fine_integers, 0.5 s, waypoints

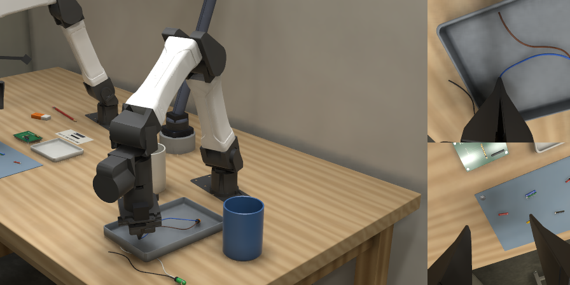R 396 -294 124, 6 7 -100, 1 100 7, 75. L 352 405 26, -5 -3 -100, -92 39 3, 0. Camera 921 1447 681, -55 -76 -36, -81 58 1
39600,-29401,12356,157,30805,1127,7500,35201,40497,2553,16987,-25718,-12,0

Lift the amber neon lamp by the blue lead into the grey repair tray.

39601,-29390,12356,153,30805,1127,7500,35196,40494,2528,16978,-25703,-5,1999
